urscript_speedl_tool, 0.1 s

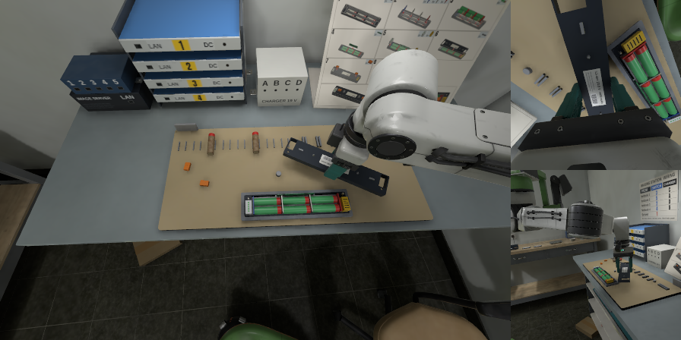R 193 408 207, 0 100 0, -44 0 -90, 52. Base. Head 18 65. Camera 471, 0 91 42, 100 0 0

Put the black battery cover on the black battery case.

speedl(in_tool([-0.010, 0.055, -0.016, -0.02, -0.04, 1.16]), a=5)
rq_move(148)
set_base([0.000, 0.000, 0.00])
set_head([0.00, 0.00])
